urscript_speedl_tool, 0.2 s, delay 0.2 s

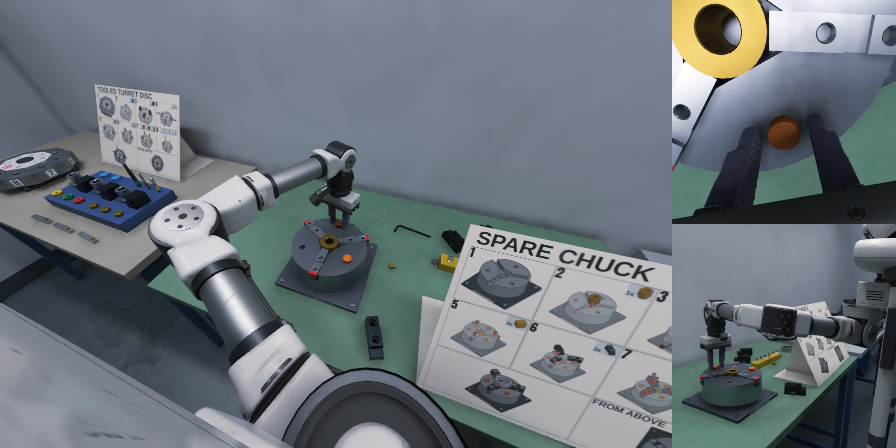R 9 491 514, -1 100 0, -81 0 58, 36. Base. Camera 614, 0 70 72, 100 0 0

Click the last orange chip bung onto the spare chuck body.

speedl(in_tool([-0.015, -0.013, -0.101, -0.02, 0.25, 0.07]), a=5)
rq_move(170)
set_base([0.000, 0.000, 0.00])
